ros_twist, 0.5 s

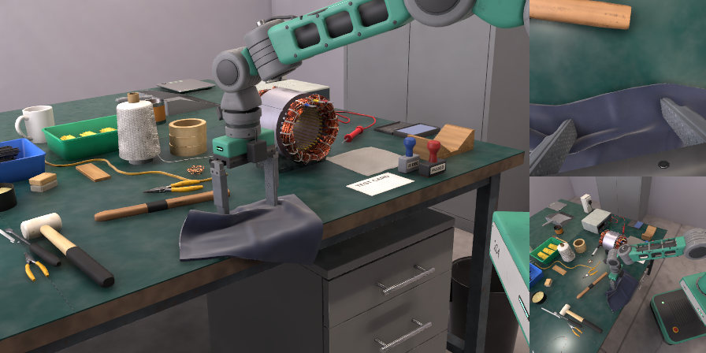R 595 -211 775, -1 1 -100, -62 -79 0, 109. Camera 382 785 1194, 17 -93 -33, -99 -16 -5

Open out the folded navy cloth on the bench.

twist: {linear: {x: 0.017, y: -0.020, z: 0.000}, angular: {x: 0.00, y: -0.01, z: 0.40}}
gripper: {position: 0.109}
